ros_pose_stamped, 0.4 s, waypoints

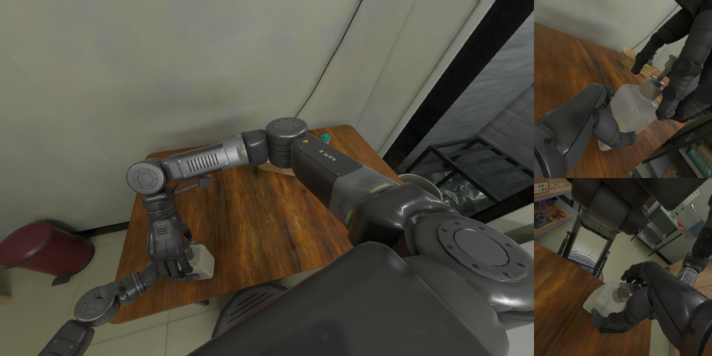R 289 77 171, 0 0 -100, -97 26 0, 71, tips 15 3 125, 21 90 125, 4 90 126, -12 90 122, -27 92 108. L 289 78 80, -39 -82 -42, -90 43 0, 60, tips 14 -7 124, 21 -83 125, 4 -83 125, -12 -82 121, -27 -81 109. Base. Head -28 50. Camera 70 -34 657, 55 -30 -78, -47 -88 1
right_pose: {position: {x: 0.2893, y: 0.0771, z: 0.1711}, orientation: {x: -0.609, y: 0.793, z: -0.001, w: 0.001}}
right_gripper: {position: 0.0713}
right_thumb: {thumb_x: 0.0153, thumb_y: 0.0034, thumb_z: 0.1246}
right_index: {index_x: 0.0209, index_y: 0.0896, index_z: 0.1253}
right_middle: {middle_x: 0.0044, middle_y: 0.0898, middle_z: 0.1256}
right_ring: {ring_x: -0.0123, ring_y: 0.0900, ring_z: 0.1218}
right_little: {little_x: -0.0274, little_y: 0.0916, little_z: 0.1084}
left_pose: {position: {x: 0.2894, y: 0.0776, z: 0.0800}, orientation: {x: 0.450, y: -0.712, z: 0.289, w: 0.454}}
left_gripper: {position: 0.0603}
left_thumb: {thumb_x: 0.0145, thumb_y: -0.0074, thumb_z: 0.1243}
left_index: {index_x: 0.0211, index_y: -0.0826, index_z: 0.1251}
left_middle: {middle_x: 0.0041, middle_y: -0.0827, middle_z: 0.1251}
left_ring: {ring_x: -0.0121, ring_y: -0.0823, ring_z: 0.1215}
left_little: {little_x: -0.0271, little_y: -0.0808, little_z: 0.1094}
base: {forward: 0.0000, left: 0.0000, turn_left: 0.000}
head: {pan: -0.488, tilt: 0.871}

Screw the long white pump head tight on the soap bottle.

right_pose: {position: {x: 0.2884, y: 0.0798, z: 0.1711}, orientation: {x: -0.840, y: 0.543, z: -0.003, w: 0.000}}
right_gripper: {position: 0.0717}
right_thumb: {thumb_x: 0.0154, thumb_y: 0.0035, thumb_z: 0.1246}
right_middle: {middle_x: 0.0035, middle_y: 0.0899, middle_z: 0.1260}
right_ring: {ring_x: -0.0123, ring_y: 0.0902, ring_z: 0.1218}
right_little: {little_x: -0.0273, little_y: 0.0918, little_z: 0.1085}
left_pose: {position: {x: 0.2892, y: 0.0774, z: 0.0801}, orientation: {x: 0.450, y: -0.713, z: 0.291, w: 0.453}}
left_gripper: {position: 0.0460}
left_thumb: {thumb_x: 0.0159, thumb_y: -0.0379, thumb_z: 0.1195}
left_index: {index_x: 0.0209, index_y: -0.0663, index_z: 0.1232}
left_middle: {middle_x: 0.0041, middle_y: -0.0734, middle_z: 0.1242}
left_ring: {ring_x: -0.0122, ring_y: -0.0773, ring_z: 0.1208}
left_little: {little_x: -0.0272, little_y: -0.0810, little_z: 0.1094}
base: {forward: -0.0001, left: 0.0006, turn_left: 0.000}
